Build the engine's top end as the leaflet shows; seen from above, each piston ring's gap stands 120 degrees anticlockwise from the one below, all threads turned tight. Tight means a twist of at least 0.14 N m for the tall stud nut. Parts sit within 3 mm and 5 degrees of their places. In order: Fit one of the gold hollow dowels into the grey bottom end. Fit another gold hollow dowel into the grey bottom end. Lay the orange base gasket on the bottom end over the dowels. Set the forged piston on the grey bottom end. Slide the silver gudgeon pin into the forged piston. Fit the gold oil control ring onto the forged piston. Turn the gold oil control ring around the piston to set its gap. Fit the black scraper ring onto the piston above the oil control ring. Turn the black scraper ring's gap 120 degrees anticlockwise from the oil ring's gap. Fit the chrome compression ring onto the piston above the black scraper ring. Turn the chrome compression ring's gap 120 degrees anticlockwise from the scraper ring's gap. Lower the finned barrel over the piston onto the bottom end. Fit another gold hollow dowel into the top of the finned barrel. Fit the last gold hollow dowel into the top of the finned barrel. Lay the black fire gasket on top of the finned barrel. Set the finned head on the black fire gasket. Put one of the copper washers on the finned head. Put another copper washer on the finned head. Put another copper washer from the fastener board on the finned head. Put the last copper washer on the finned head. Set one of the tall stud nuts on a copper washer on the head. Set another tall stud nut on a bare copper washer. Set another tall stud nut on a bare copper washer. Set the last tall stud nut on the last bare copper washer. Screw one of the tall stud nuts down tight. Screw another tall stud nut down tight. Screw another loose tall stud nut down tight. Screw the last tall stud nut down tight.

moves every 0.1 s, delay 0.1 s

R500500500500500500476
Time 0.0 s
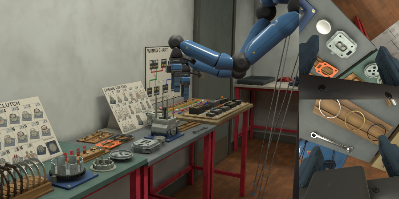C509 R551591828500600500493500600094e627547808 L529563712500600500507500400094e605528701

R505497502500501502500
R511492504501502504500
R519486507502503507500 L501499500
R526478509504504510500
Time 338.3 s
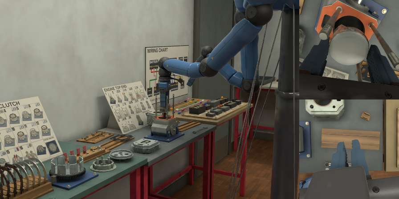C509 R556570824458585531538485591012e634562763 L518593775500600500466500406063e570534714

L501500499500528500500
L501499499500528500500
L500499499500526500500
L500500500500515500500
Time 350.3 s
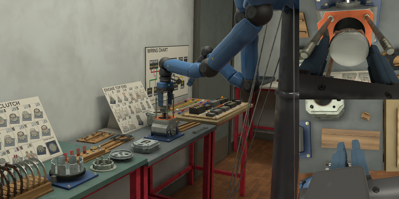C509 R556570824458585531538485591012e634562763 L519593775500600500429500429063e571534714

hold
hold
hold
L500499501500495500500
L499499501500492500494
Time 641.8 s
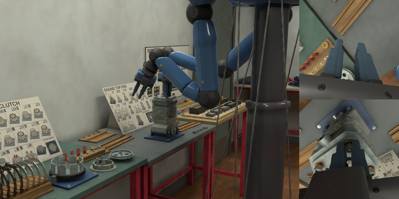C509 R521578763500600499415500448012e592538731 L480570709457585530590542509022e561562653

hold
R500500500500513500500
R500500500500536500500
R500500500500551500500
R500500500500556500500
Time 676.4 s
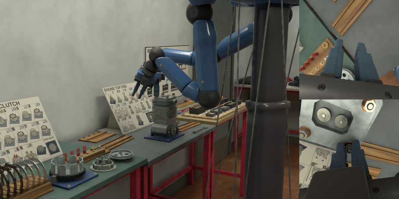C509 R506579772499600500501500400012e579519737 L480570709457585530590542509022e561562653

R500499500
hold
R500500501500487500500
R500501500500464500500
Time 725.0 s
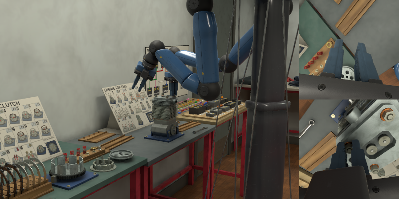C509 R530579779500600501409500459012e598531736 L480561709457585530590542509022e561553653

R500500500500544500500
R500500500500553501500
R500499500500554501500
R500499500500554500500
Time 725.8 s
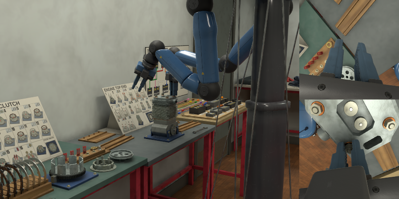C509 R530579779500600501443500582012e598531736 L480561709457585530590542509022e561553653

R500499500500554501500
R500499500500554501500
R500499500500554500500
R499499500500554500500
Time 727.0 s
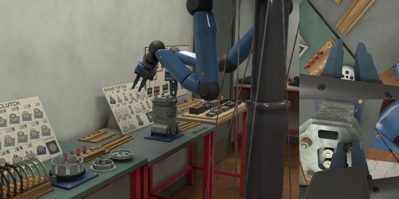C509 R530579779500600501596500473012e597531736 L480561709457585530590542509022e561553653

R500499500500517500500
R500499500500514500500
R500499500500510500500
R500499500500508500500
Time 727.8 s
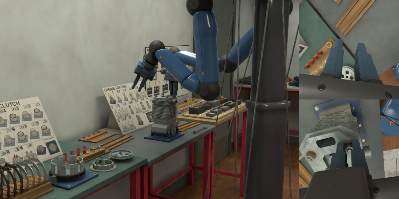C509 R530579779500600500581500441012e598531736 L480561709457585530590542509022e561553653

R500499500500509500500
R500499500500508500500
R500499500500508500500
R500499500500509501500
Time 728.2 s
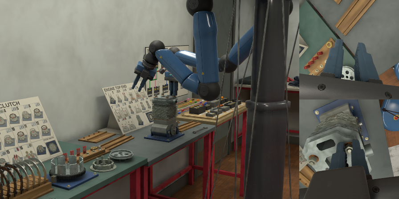C509 R530579779500600500573500432012e597531736 L480561709457585530590542509022e561553653

R500499500500509501500
R500499500500509500500
R499499500500509500500
R499499500500508500500
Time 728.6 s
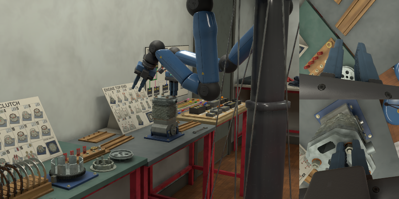C509 R530579779500600500564500423013e598531736 L480561709457585530590542509022e561553653

R499499500501508500500
R500499500501509500500
R500499500500509500500
R500499500500508500500
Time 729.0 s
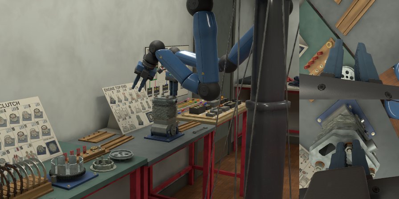C509 R530579779500600501554500416014e598531736 L480561709457585530590542509022e561553653

R500499500500508501500
R500499500500509501500
R500499500500508500500
hold
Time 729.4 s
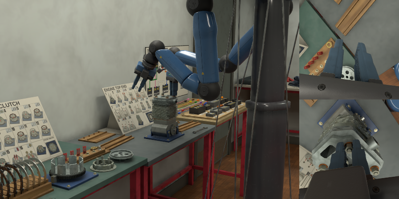C509 R530579779500600500543500410014e598531736 L480561709457585530590542509022e561553653

R500499500500502500500
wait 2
R500499500500500500510
R500499500500500500507
hold
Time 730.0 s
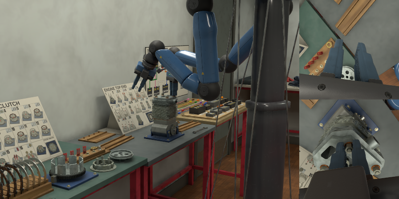C509 R530579779500600500540500409014e598531736 L480561709457585530590542509022e561553653

hold
hold
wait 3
R500500500
R500498500
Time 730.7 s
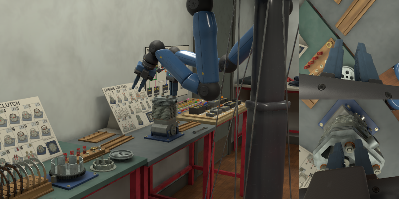C509 R530579779500600500540500409021e598531736 L480561709457585530590542509022e561553653

R500491500
R501483500501502501529
R506481501503508503500
R514482502504515505500
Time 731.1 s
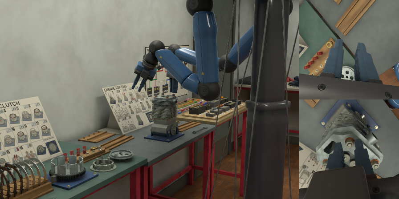C509 R531574779498600502538502407021e597531736 L480561709457585530590542509022e561553653

R527482504506519507500
R539482506507521508500
R546485507508520507500
R549489507508518507500
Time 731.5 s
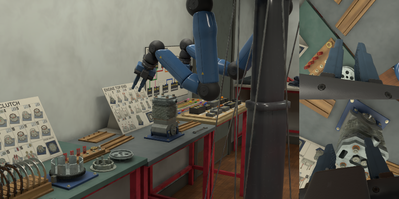C509 R544566781489599513509514401050e608540732 L480561709457585530590542509022e561553653

R551492507508515506500
R552493507508513505500
R552494506507512504500
R552496506505512502500
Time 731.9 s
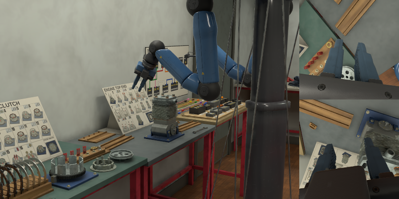C509 R567562784484595527485525404050e625549725 L480561709457585530590542509022e561553653

R553497506504511501500
R553497505504510500500
R553498505503510499500
R553499505502510499500
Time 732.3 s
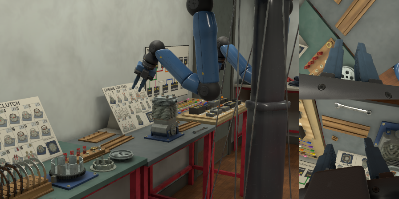C509 R590561787487592536468530410050e638553717 L480561709457585530590542509022e561553653

R554499504501509499500
R554499504501509498500
R553500504503509499500
R553500504504508500500
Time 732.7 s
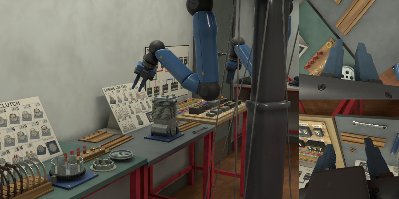C509 R613560789493592539456533416050e646554710 L480561709457585530590542509022e561553653

R554500503504508499500
R554501502504508499500
R553502502504508499500
R553502502504508499500
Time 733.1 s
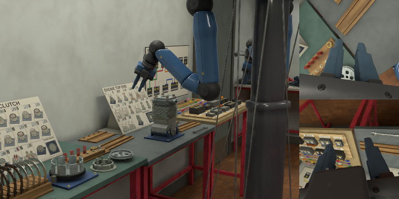C509 R637560790498589545446537424050e650554700 L480561709457585530590542509022e561553653

R550502500504508499500
R544502498504509499500
R530502495503508499500
R516501493503506499500
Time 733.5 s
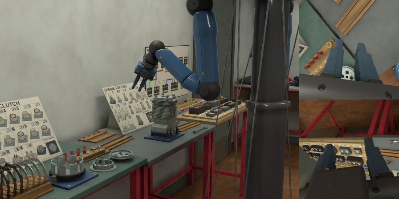C509 R657561789504586550437542434050e648554694 L480561709457585530590542509022e561553653

R507501496
hold
hold
R500500500
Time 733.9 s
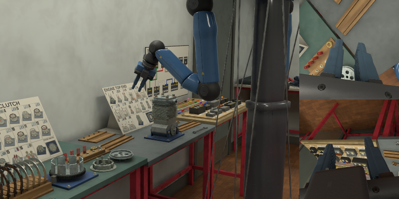C509 R660561788507585552435543438050e647553690 L480561709457585530590542509022e561553653

hold
hold
hold
hold
hold
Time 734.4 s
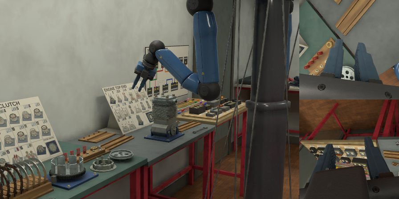C509 R660561788507585552435543437050e647553690 L480561709457585530590542509022e561553653

hold
hold
hold
hold
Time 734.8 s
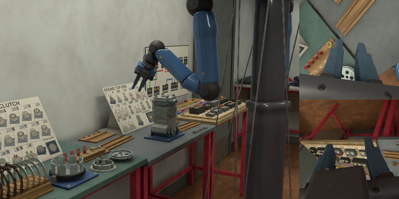C509 R660561788507585552435543437050e647553690 L480561709457585530590542509022e561553653

hold
hold
hold
hold
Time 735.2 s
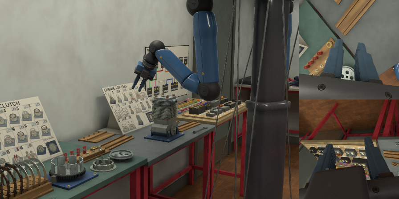C509 R660561788507585552435543437050e647553690 L480561709457585530590542509022e561553653

done
